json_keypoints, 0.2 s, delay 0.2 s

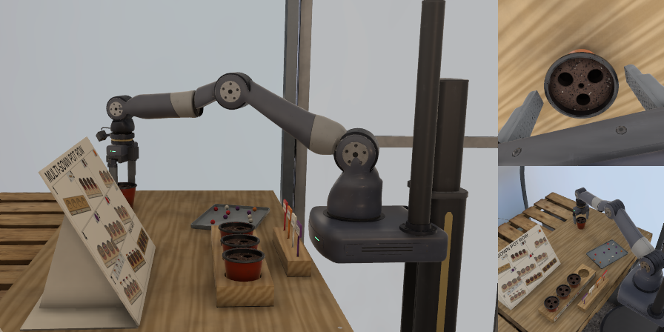R 692 -216 74, 0 0 -100, -36 -93 0, 100. Base. Camera 501 1541 447, -10 -98 -18, -100 10 2
{"arm": {"points": [692.0, -215.2, 193.6, 713.7, -159.7, 73.4, 670.9, -271.8, 73.8]}, "base": [0.0, 0.0, 0.000]}

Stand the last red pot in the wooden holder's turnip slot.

{"arm": {"points": [691.9, -215.2, 184.6, 713.9, -159.7, 64.4, 671.1, -271.8, 64.8]}, "base": [0.0, -0.1, 0.000]}
